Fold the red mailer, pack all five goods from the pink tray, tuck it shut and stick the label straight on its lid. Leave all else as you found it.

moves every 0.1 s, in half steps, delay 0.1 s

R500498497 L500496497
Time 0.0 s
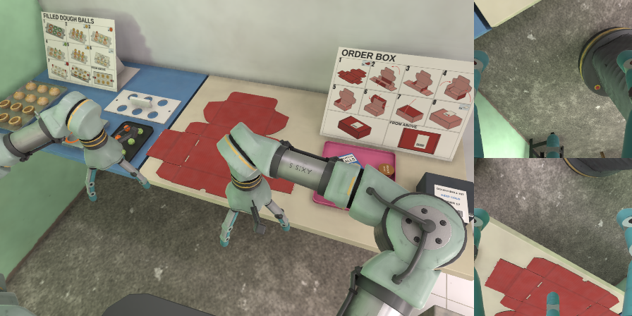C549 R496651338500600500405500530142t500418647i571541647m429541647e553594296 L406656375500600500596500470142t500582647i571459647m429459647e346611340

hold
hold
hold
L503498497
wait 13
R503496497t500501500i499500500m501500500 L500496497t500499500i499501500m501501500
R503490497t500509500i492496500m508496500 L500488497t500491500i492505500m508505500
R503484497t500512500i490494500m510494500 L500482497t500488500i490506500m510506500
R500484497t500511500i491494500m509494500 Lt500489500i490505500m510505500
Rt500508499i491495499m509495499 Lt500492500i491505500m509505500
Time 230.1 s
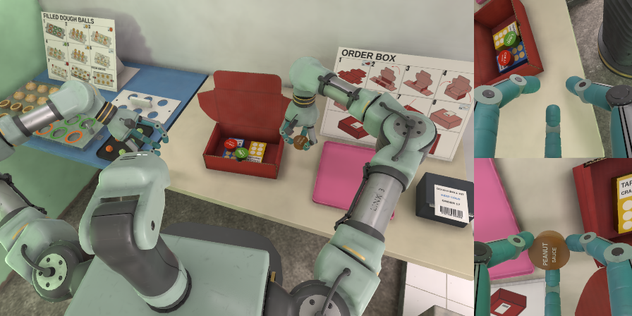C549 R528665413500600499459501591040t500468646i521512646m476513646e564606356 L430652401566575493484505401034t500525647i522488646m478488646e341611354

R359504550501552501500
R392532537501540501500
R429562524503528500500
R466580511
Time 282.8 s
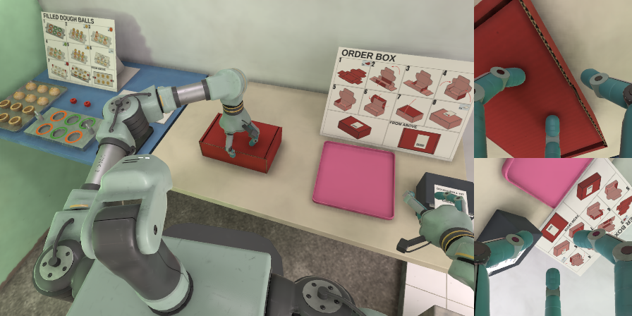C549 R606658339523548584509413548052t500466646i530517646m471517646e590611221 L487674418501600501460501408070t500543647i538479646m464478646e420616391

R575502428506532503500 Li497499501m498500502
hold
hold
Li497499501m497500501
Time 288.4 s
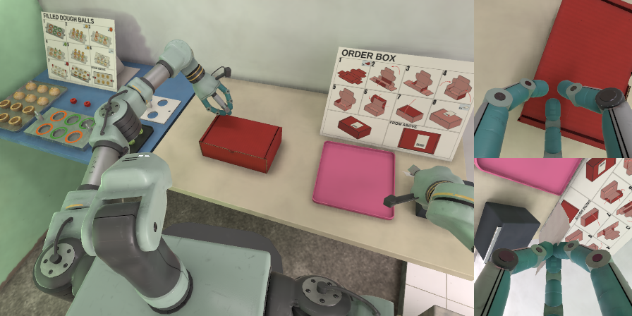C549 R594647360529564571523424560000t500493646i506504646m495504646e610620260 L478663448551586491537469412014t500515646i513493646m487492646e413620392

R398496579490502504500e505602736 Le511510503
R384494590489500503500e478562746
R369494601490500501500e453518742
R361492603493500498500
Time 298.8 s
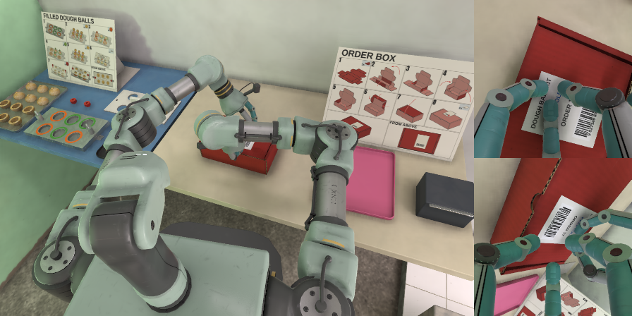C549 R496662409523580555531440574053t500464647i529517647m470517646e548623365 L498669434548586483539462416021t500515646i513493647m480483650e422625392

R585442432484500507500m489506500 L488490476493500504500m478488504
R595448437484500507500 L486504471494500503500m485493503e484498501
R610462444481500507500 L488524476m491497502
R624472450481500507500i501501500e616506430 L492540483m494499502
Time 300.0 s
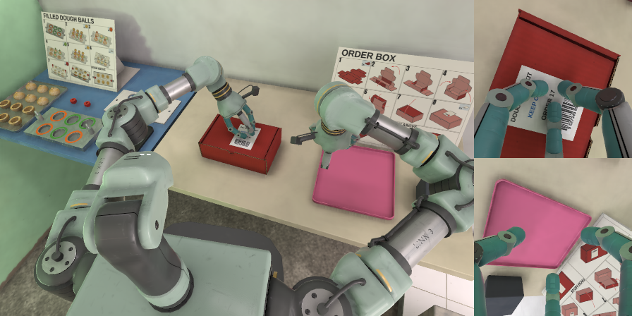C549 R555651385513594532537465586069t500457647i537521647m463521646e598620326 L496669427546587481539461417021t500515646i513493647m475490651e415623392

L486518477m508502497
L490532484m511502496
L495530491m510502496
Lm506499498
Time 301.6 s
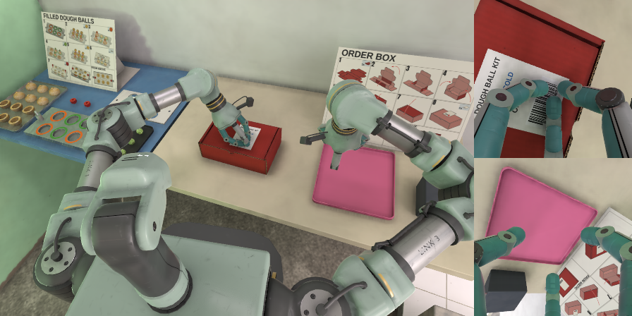C549 R556651385513594532536466587069t500457647i537521647m463521646e599620325 L492673420546587481540461417010t500515646i513493647m491496644e406625392

L496458499m494495503
L490448501m497498501
L489460500m500499500
Lm501501499
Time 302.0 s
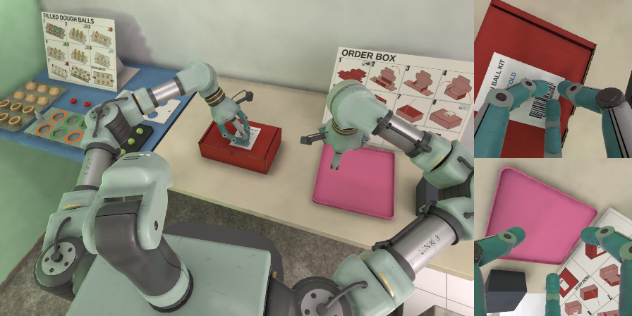C549 R556651385513594531536466587069t500457647i537521647m463521646e599620325 L491666420546587481539461417015t500515646i513493647m486492647e406621392

Lm501501500
Lm501501500
L499498499
hold
hold
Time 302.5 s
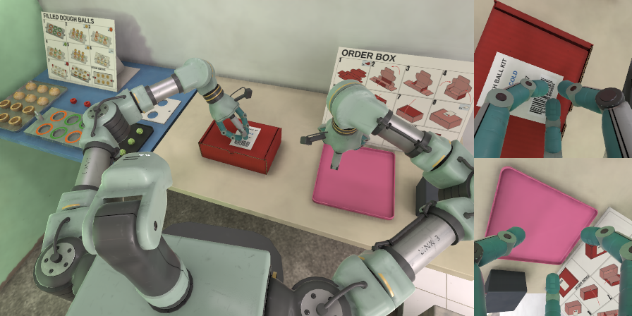C549 R556651385513594531536466587069t500457647i537521647m463521646e599620325 L491666420546587481539460417014t500515646i513493647m487493647e406621392

R497496497 L496498499
R494496497 L494498500
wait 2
R497496497
hold
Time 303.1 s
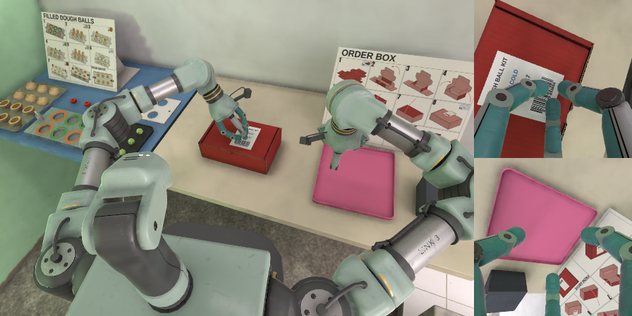C549 R556651385513594531536466587069t500457647i537521647m463521646e599620325 L491666421546587481539460417014t500515646i513493647m487493647e405621392

hold
L476472518t500508500i507496500m494496500
L451446536t500516500i514492500m486492500
L425430555t500522500i519489500m481489500
L410432562t500516500
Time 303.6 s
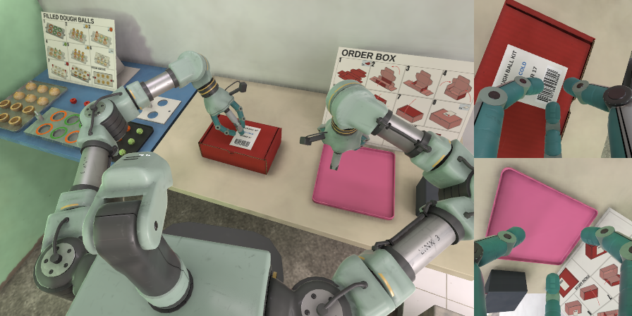C549 R556651385513594531536466587069t500457647i537521647m463521646e599619325 L484659426546587481539460417040t500529647i524486647m476486647e404617391

L400438569e506480500
L401444567e514490500
L430464545e518498502
L463484522e521502505
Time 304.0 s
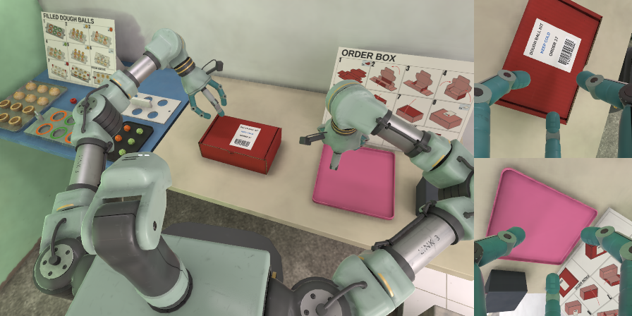C549 R556650385513594532536466587069t500457647i537521647m463521646e599619325 L468650438547586481539460417059t500538647i532481647m468481647e404614391

L489496503
hold
hold
hold
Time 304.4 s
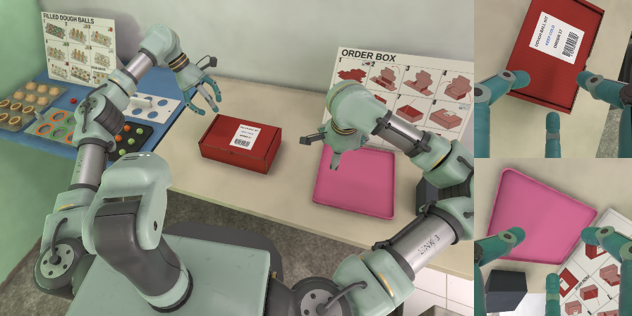C549 R556651385513594531536466587069t500457647i537521647m463521646e599619325 L467649439546587481539460417059t500538647i533481647m467481647e404614391

hold
hold
hold
hold
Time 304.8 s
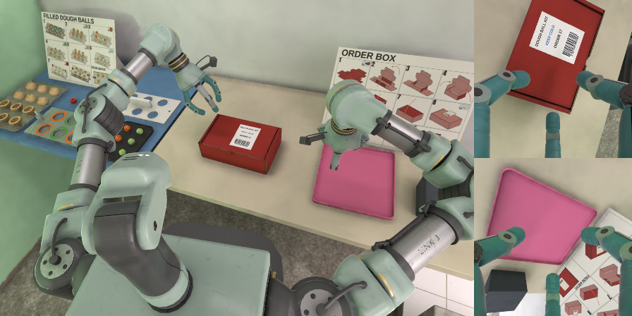C549 R556650385513594531536466587069t500457647i537521647m463521646e599619325 L467649439546587481539460417059t500538647i533481647m467481647e404614391

hold
hold
hold
hold
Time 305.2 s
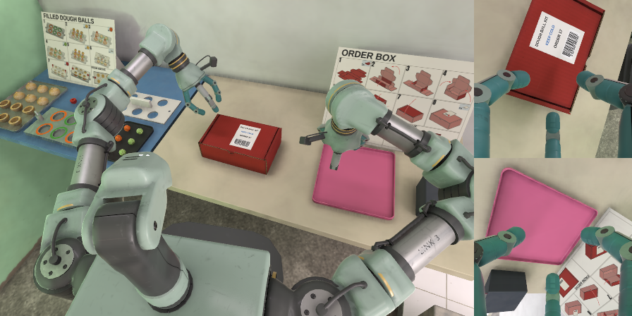C549 R556651385513594531536466587069t500457647i537521647m463521646e599619325 L467649439546587481539460417059t500538647i533481647m467481647e404614391

done
